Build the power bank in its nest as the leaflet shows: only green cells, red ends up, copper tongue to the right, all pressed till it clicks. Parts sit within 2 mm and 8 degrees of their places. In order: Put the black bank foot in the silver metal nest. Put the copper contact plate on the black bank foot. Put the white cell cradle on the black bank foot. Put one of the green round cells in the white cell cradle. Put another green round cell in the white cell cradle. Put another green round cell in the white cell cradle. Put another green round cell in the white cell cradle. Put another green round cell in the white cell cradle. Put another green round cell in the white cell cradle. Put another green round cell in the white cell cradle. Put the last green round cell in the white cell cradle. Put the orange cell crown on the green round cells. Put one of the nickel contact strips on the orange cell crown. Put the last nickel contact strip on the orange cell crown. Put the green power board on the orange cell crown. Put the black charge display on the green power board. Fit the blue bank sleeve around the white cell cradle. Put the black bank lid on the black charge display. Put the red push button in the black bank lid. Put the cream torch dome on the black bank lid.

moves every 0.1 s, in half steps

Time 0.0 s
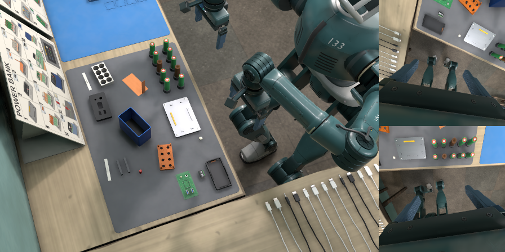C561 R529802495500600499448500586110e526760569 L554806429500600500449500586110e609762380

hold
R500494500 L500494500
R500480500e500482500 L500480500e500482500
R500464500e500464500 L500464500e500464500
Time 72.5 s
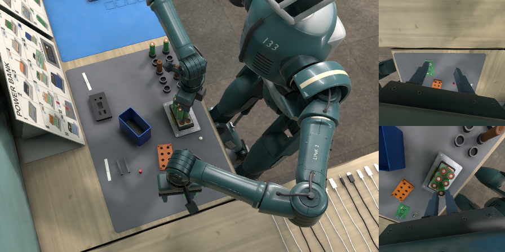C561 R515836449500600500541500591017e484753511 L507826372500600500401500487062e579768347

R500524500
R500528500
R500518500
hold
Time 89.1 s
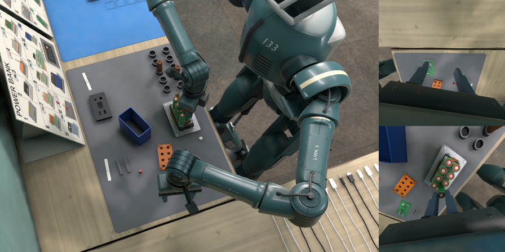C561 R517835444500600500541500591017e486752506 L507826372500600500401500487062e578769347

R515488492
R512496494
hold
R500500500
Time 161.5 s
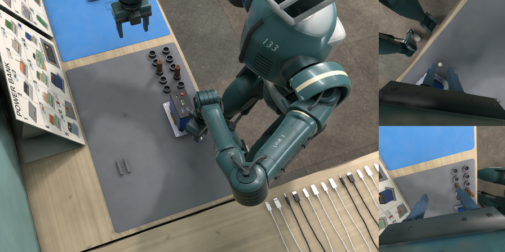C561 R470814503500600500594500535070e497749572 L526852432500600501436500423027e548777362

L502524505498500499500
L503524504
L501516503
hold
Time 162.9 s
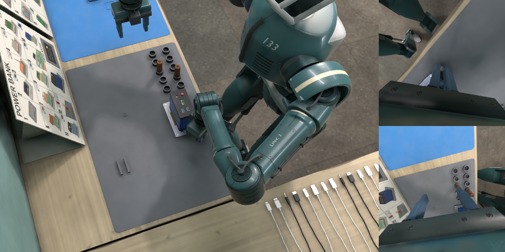C561 R470814503500600500594500535070e497748572 L526855433500600500436500423010e546778364

L496432503500496500500
L494400508500492500500
L492390512500488500500e501434503
L491406514500484500500
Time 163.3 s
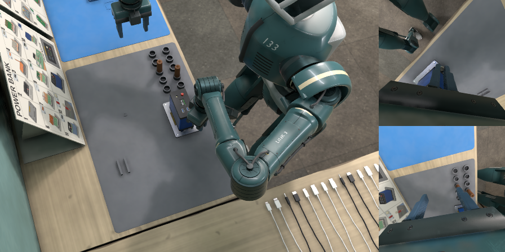C561 R470814503500600500594500535070e497749572 L525836434500600500441500419010e547767363

L483434525501470498500
L468466543501450498500
L459488558500432500500
L451492570499420502500
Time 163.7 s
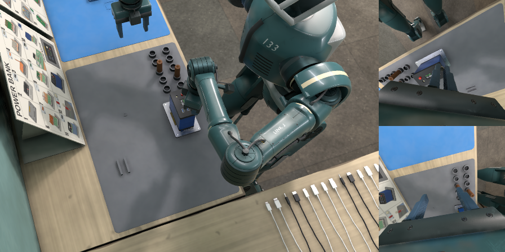C561 R470814503500600500594500535070e497749572 L519826443501600500473500404010e540762371

L447494572501416503500
L453498566502422501500e457488566
L465504550502440501500
L480514528500466500500
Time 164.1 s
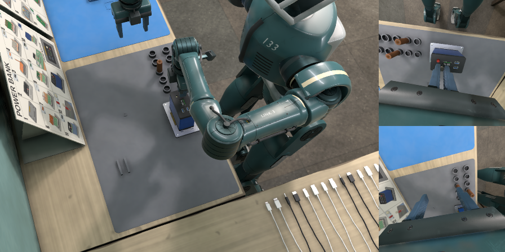C561 R470814503500600500594500535070e497749572 L509826457500600500529500404010e530760385

L492518512500486500500
hold
hold
hold
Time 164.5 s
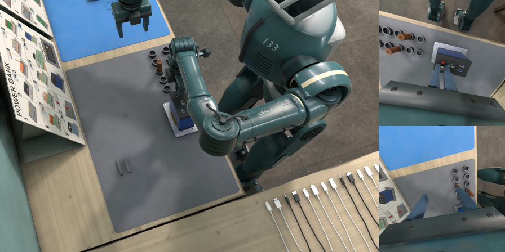C561 R470814503500600500594500535070e497749572 L508828459500600500535500406010e529761387

hold
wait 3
L490508493
L481514489
L486516493
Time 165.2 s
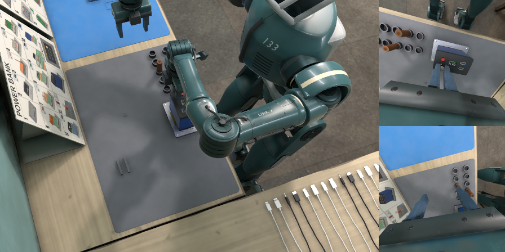C561 R470814503500600500594500535070e497749572 L506830457501600500535500406010e529762387

L498514499
L504512502
L504512502
L502514501
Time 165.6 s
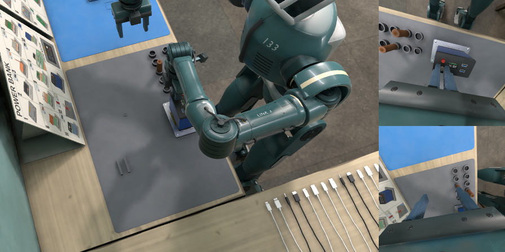C561 R470814503500600500594500535070e497749572 L506833458500600500535500406010e529763387

L502518501
L501514498
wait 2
L501510498
L501504498
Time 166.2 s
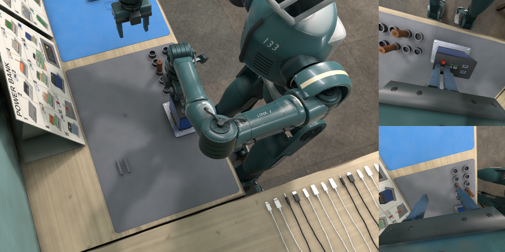C561 R471814503500600500594500535070e497749572 L506834458500600500535500406010e529764387

L500498500
L500496500
hold
hold
hold
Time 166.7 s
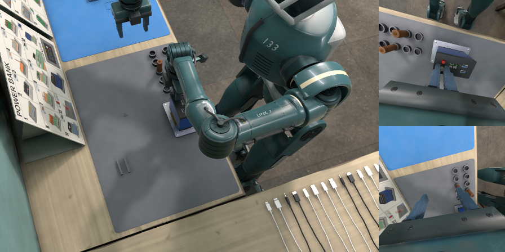C561 R470814503500600500594500535070e497749572 L507833458500600500535500406010e529764387

L500500500500500500513
L502498501
L502492501
L500484500
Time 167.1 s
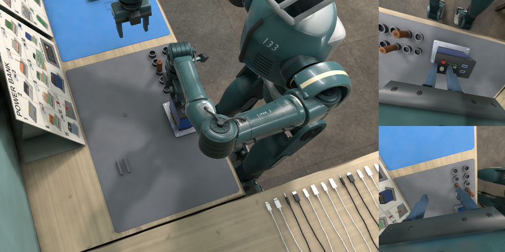C561 R470814503500600500594500535070e497749572 L507832458500600500535500406023e529763387

L498480499
L498482499
L500490500
hold
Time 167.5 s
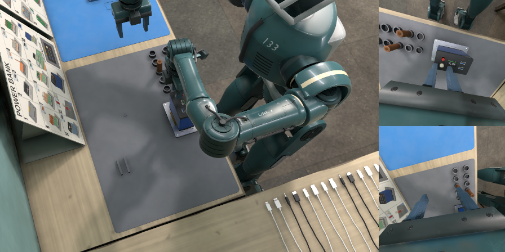C561 R470814503500600500594500535070e497749572 L507829458500600500535500406023e529762387

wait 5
L500500500500500500477
hold
hold
hold
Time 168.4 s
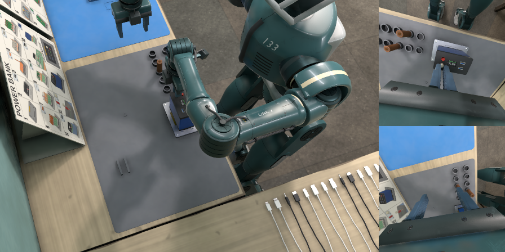C561 R470814503500600500594500535070e497749572 L507829458500600500535500406003e529762387

hold
hold
L500506500
L500518500
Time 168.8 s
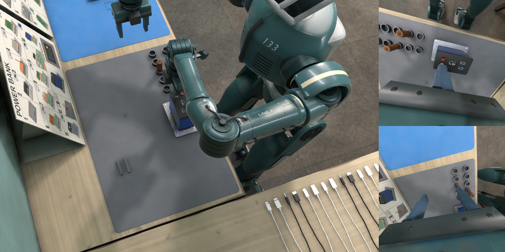C561 R470814503500600500594500535070e497749572 L507829458500600500535500406000e529762387

L499526502
L499524502
L500518500
hold
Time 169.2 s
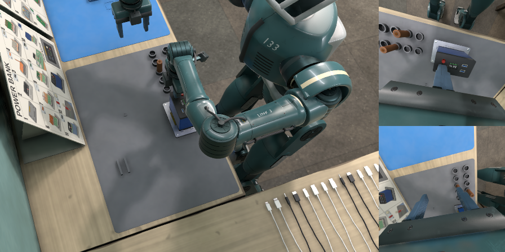C561 R471813503500600500594500535070e497749572 L507832458500600500535500406000e529764387

hold
hold
L500512500
L500502500
L500494500
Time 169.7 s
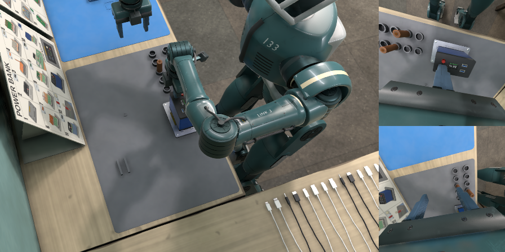C561 R471814503500600500594500535070e497749572 L507832458500600500535500406000e529763387

L500486500
L500484500
hold
hold
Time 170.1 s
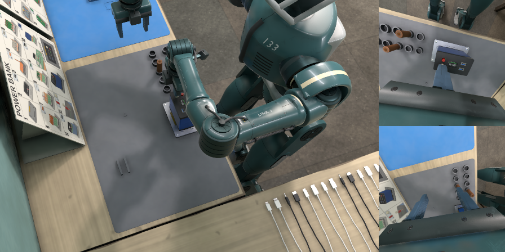C561 R470814503500600500594500535070e497749572 L507830458500600500535500406000e529762387

hold
L504484491500500500540
L510468478500500500540
L524464450500500500540
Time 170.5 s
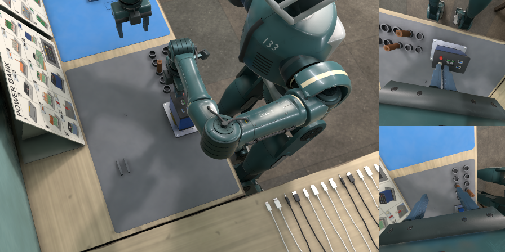C561 R470814503500600500594500535070e497749572 L508826456500600500535500406011e530760385

L536466420500500500540
L545466402500500500540
L548464401500500500540
L537472423500500500532
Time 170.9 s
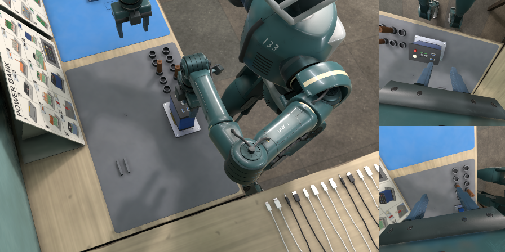C561 R470814502500600500594500535070e497749572 L517819436500600500535500406047e546757366

L525482448
L512492475
hold
L501500498
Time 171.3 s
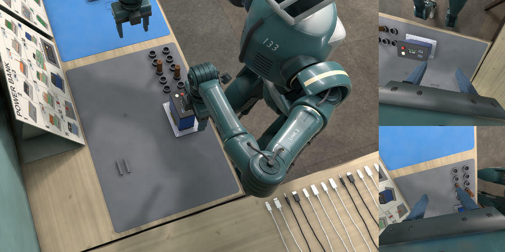C561 R470814503500600500594500535070e497749572 L520816429500600500534500406070e553757361

hold
hold
hold
hold
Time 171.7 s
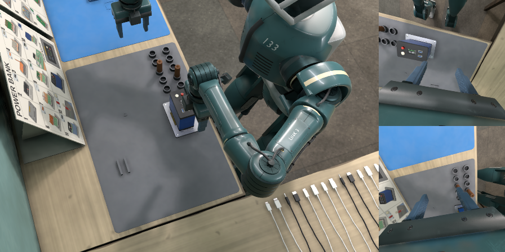C561 R470814503500600500594500535070e497749572 L520816429500600500535500406070e553757361

hold
hold
hold
hold
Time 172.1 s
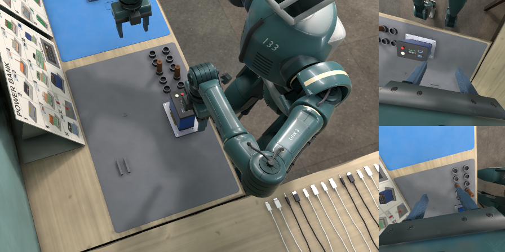C561 R470814503500600500594500535070e497749572 L520816429500600500535500406070e553757361

done
